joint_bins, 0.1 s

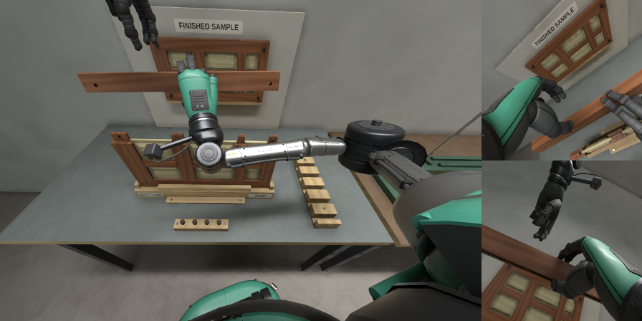R joints 77 35 -88 119 -46 -86 95, 556 -36 1170, 99 -2 -16, 15 -4 99, 34, tips 14 20 124, 23 69 125, 5 69 125, -10 43 56, -22 41 51. L joints 102 14 -50 66 60 -98 24, 598 40 1247, -3 0 -100, -94 33 2, 46, tips 15 -17 125, 24 -78 125, 6 -78 126, -10 -40 66, -22 -39 60. Torso joints 270. Base. Head -18 41. Camera 122 -26 1325, 65 -23 -72, -31 -95 3

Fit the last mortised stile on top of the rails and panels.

128 124 122 124 119 123 129 52 128 128 128 128 128 128 128 128 128 128 128 128 128 128 128 124 127 127 137 127 125 138 122 128 128 128 128 128 128 128 128 128 128 128 128 128 128 128 128 128 128 128 128 128
